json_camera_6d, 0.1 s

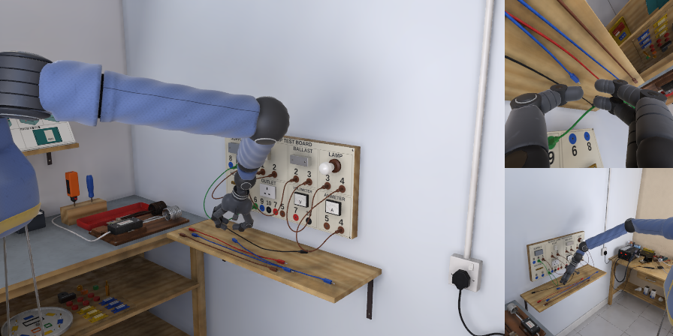R -85 222 1970, -23 70 67, -96 -27 -5, 16, tips 0 -20 159, 15 18 160, -15 18 160. Base. Camera 1577, -1 -97 -24
{"arm": {"position": [-0.085, 0.222, 1.970], "rotation": [-0.148, 0.656, -0.740, -0.961, -0.271, -0.048], "gripper": 0.016, "thumb": [0.000, -0.020, 0.159], "index": [0.015, 0.018, 0.160], "middle": [-0.015, 0.018, 0.160]}, "base": [0.000, 0.000, 0.000]}

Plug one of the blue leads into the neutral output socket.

{"arm": {"position": [-0.086, 0.222, 1.969], "rotation": [-0.147, 0.656, -0.741, -0.961, -0.271, -0.049], "gripper": 0.016, "thumb": [0.000, -0.020, 0.159], "index": [0.015, 0.017, 0.160], "middle": [-0.015, 0.018, 0.160]}, "base": [0.000, 0.000, 0.000]}
